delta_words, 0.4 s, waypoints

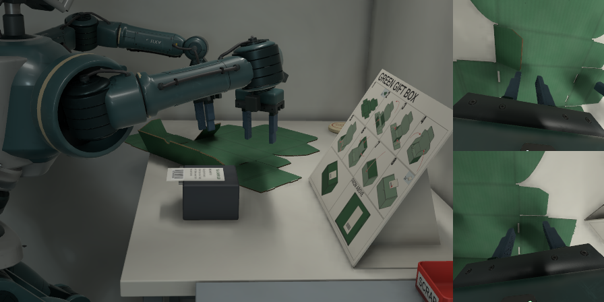R 91 411 1413, 6 100 8, 86 -1 -51, 57. L -46 425 1551, 14 99 -9, 61 -16 -78, 31. Base. Camera 487, 1 30 95, 100 -2 0

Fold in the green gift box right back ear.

R right 67 down 23 near 15 tipnear 4 cw 11 tipleft 3 close 57 L left 34 down 4 near 43 tipaway 8 cw 7 tipleft 2 open 58
